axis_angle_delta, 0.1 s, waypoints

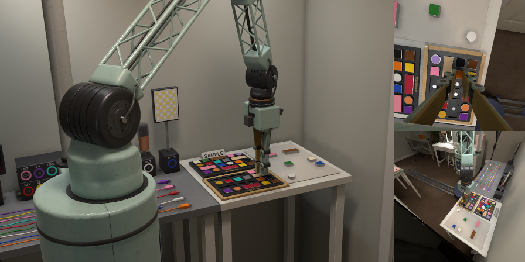R 656 377 58, 0 0 -100, -1 -100 0, 17. Base. Camera -183 -1168 795, 34 88 -32, 93 -37 -4

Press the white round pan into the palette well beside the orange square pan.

position: 3.2 -0.2 0.0; rotation: 0.93 -0.30 -0.23 0.2; gripper: 4.0
base: 0.0 0.0 0.0
